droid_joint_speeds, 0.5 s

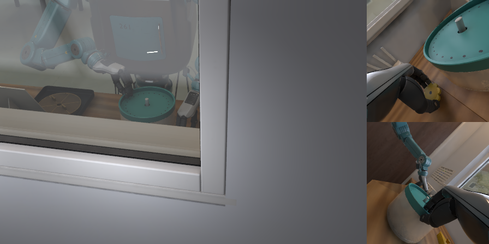R joints 43 31 -51 131 31 -50 13, 450 24 100, 28 41 -87, 44 74 50, 4, tips 15 37 124, 21 55 126, 4 56 125. L joints 76 63 -78 114 51 -51 36, 543 242 32, 0 0 -100, -92 40 0, 42, tips 15 -18 124, 22 -75 125, 4 -75 125. Torso joints 168. Camera 1743 443 960, -79 -14 -59, -15 99 -3

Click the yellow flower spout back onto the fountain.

[0.00, 0.00, 0.00, -0.01, 0.00, 0.01, 0.00, 0.76, -0.001, -0.025, 0.000, 0.000, 0.025, 0.000, 0.000, 0.019, 0.000, 0.21, 0.06, 0.02, 0.10, 0.21, -0.15, -0.03, 0.72, 0.000, -0.003, 0.000, 0.000, 0.000, 0.000, 0.001, 0.003, -0.001, 0.001]
